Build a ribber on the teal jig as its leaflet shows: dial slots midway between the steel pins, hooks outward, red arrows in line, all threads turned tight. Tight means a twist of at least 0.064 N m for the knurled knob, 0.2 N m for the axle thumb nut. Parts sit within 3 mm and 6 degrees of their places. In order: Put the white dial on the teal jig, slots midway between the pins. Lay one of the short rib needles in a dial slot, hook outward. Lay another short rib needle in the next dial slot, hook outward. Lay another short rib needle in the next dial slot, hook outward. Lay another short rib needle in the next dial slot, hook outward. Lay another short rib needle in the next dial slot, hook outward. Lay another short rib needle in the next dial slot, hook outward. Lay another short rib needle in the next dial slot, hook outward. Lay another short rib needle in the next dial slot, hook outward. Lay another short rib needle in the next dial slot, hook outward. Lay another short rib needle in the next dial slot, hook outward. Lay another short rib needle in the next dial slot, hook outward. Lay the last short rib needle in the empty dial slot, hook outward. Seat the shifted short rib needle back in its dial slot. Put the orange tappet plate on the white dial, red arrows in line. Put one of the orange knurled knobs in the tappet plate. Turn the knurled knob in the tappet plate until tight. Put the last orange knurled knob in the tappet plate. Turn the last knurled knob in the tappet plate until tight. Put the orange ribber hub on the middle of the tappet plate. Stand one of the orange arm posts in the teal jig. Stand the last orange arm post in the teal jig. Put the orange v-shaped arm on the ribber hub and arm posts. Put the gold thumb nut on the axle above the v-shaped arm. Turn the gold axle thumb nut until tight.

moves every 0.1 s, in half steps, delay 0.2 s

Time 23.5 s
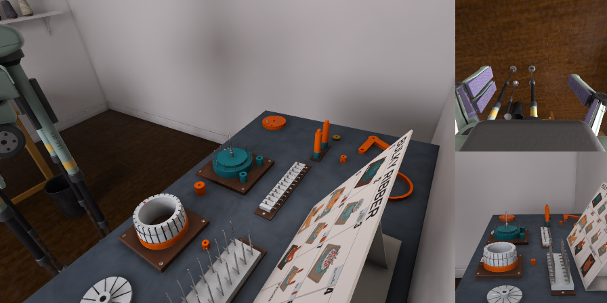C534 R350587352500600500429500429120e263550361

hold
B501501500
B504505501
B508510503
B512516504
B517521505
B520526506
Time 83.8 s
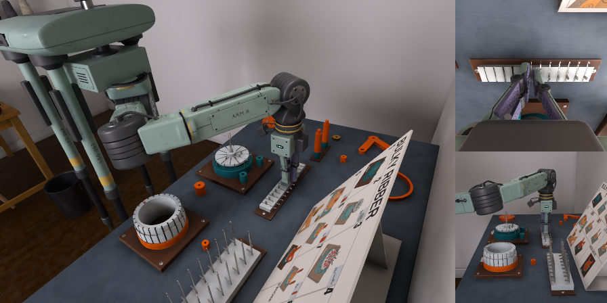C534 R530620388500600500439500421006e444567364

R500500500500500500494
hold
hold
hold
hold
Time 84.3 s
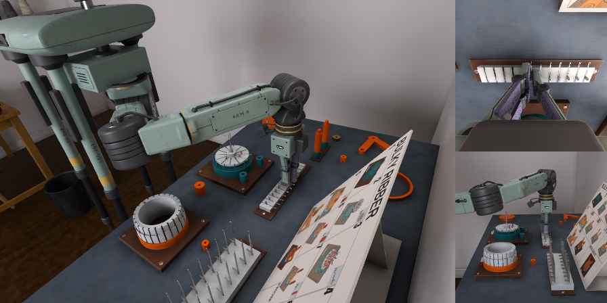C534 R530620388500600500439500421001e444567364

hold
hold
R500496500
R500492500
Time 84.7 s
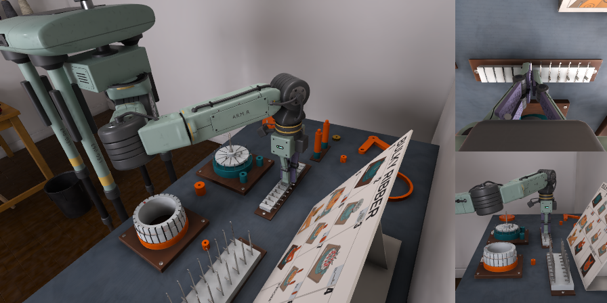C534 R530620388500600500439500421001e444567364

R500488500
R498480501
R494464505500496500500
R486448513500486500500
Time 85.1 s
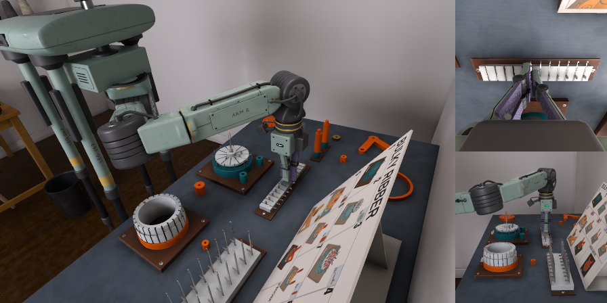C534 R530618389500600500439500420001e444566364

R466444535500464500500e483476502
R445450556500442500500e472480498
R436466565500434500500e471494494
R435480567500434500500e471504492
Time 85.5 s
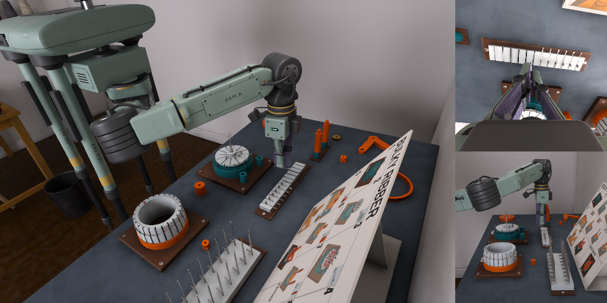C534 R524607395501600500460500408001e440562364

R438494564502438499500e473512491
R439500563501440497500e478518491
R439504563501440497500e472504493
R442508559501444497500e470486499
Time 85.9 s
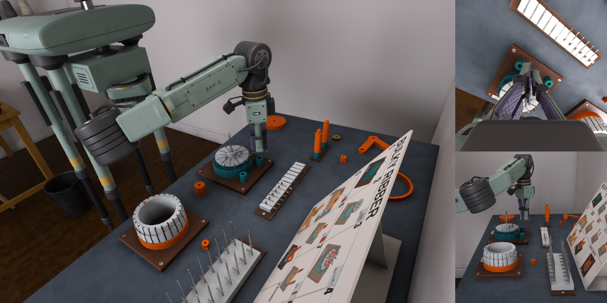C534 R511604409503600500505500400001e434563362

R457516545502458499500e477492498
R475522526503476501500
R490520512503490501500
R497512504
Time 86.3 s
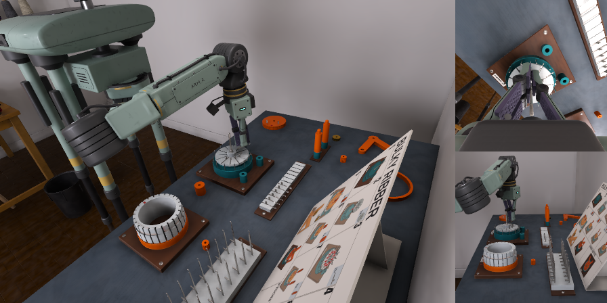C534 R501607418505600501535499406001e429562362

hold
hold
hold
R503502496
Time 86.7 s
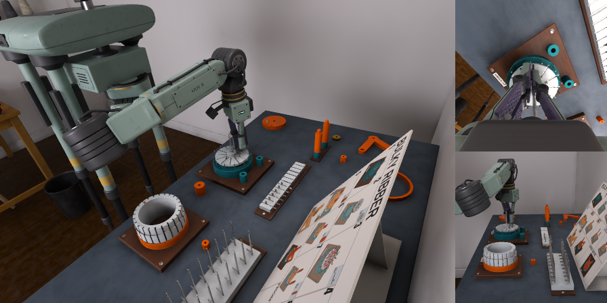C534 R501609419505600502536500407001e429564361

R503502492
hold
R501500497
hold
hold
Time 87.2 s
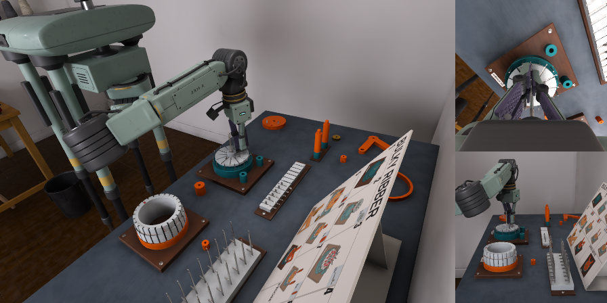C534 R501609418505600502536500407001e429564361

hold
R500502500
R500504500
R500506500
R500506500
hold
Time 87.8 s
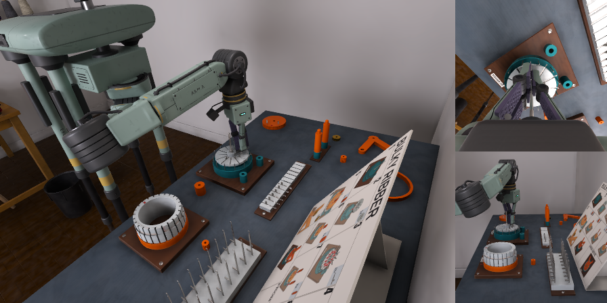C534 R502609418505600502536500407001e429564361

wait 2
R500500500500500500510
hold
R500498500
R500494500
R505488493500506500505
R517480480500518500500
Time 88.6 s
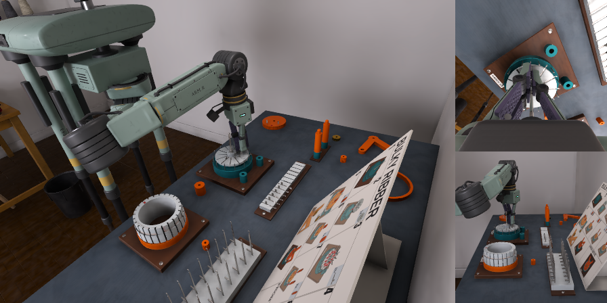C534 R501610418505600502536500407001e429565361

R535486458499538503506
R554504433500560504500e512480507
R569518413500576504500e517482507
R573522409499582503500e523490506
